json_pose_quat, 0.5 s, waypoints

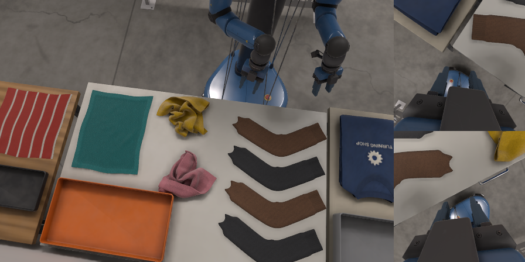R 368 -76 936, 29 -11 -95, -34 -94 0, 50. L 354 231 937, 29 12 -95, 37 -93 0, 50. Base. Camera 948 -220 2039, -31 -5 -95, -10 99 -1
{"right": {"position": [0.368, -0.076, 0.936], "rotation": [0.028, 0.973, -0.172, 0.152], "gripper": 0.050}, "left": {"position": [0.354, 0.231, 0.937], "rotation": [0.031, -0.970, -0.188, -0.154], "gripper": 0.050}, "base": [0.000, 0.000, 0.000]}

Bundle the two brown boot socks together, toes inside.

{"left": {"position": [0.354, 0.232, 0.937]}, "base": [0.084, 0.012, -0.020]}
